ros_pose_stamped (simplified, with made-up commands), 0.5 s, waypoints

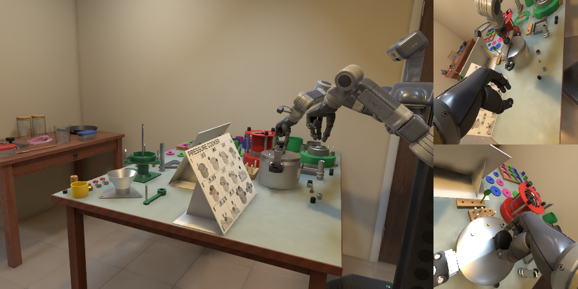R 535 11 211, 0 0 -100, 68 -73 1, 30, tips 13 14 124, 16 74 126, 7 45 62, -10 43 56, -22 41 51. L 359 352 312, 0 0 -100, -62 79 0, 21, tips 15 -29 124, 24 -65 125, 6 -65 126, -10 -40 66, -22 -39 60. Base. Camera 368 1457 493, 32 -92 -21, -94 -33 4
right_pose: {position: {x: 0.5348, y: 0.0108, z: 0.2113}, orientation: {x: 0.930, y: 0.367, z: 0.001, w: 0.002}}
right_gripper: {position: 0.0303}
right_thumb: {thumb_x: 0.0126, thumb_y: 0.0145, thumb_z: 0.1242}
right_index: {index_x: 0.0164, index_y: 0.0742, index_z: 0.1256}
right_middle: {middle_x: 0.0066, middle_y: 0.0454, middle_z: 0.0625}
right_ring: {ring_x: -0.0102, ring_y: 0.0435, ring_z: 0.0556}
right_little: {little_x: -0.0221, little_y: 0.0414, little_z: 0.0505}
left_pose: {position: {x: 0.3589, y: 0.3520, z: 0.3119}, orientation: {x: -0.327, y: 0.945, z: 0.001, w: 0.003}}
left_gripper: {position: 0.0207}
left_thumb: {thumb_x: 0.0148, thumb_y: -0.0291, thumb_z: 0.1242}
left_index: {index_x: 0.0240, index_y: -0.0648, index_z: 0.1254}
left_middle: {middle_x: 0.0058, middle_y: -0.0648, middle_z: 0.1255}
left_ring: {ring_x: -0.0098, ring_y: -0.0398, ring_z: 0.0658}
left_little: {little_x: -0.0215, little_y: -0.0386, little_z: 0.0597}
base: {forward: 0.0000, left: 0.0000, turn_left: 0.000}

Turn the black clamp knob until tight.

right_pose: {position: {x: 0.5320, y: 0.0103, z: 0.2112}, orientation: {x: 0.729, y: 0.684, z: 0.002, w: 0.001}}
right_gripper: {position: 0.0369}
right_thumb: {thumb_x: 0.0145, thumb_y: 0.0109, thumb_z: 0.1242}
right_index: {index_x: 0.0153, index_y: 0.0820, index_z: 0.1256}
right_middle: {middle_x: 0.0066, middle_y: 0.0441, middle_z: 0.0712}
right_ring: {ring_x: -0.0101, ring_y: 0.0410, ring_z: 0.0632}
right_little: {little_x: -0.0210, little_y: 0.0392, little_z: 0.0570}
left_pose: {position: {x: 0.3586, y: 0.3512, z: 0.3122}, orientation: {x: -0.327, y: 0.945, z: 0.002, w: 0.003}}
left_gripper: {position: 0.0211}
left_thumb: {thumb_x: 0.0147, thumb_y: -0.0292, thumb_z: 0.1243}
left_middle: {middle_x: 0.0058, middle_y: -0.0647, middle_z: 0.1256}
left_ring: {ring_x: -0.0099, ring_y: -0.0403, ring_z: 0.0655}
left_little: {little_x: -0.0211, little_y: -0.0391, little_z: 0.0594}
